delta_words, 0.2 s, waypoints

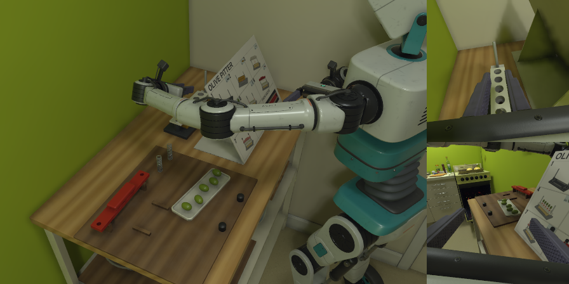R 284 729 1014, -71 16 -68, -65 21 73, 128. L -81 722 1154, 43 43 79, 88 -2 -47, 28. Base. Camera 885, 1 64 77, 100 -2 0

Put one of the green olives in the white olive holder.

R up 1 tipaway 0 L right 7 up 26 near 22 tipnear 8 ccw 1 tipright 4 B500500500
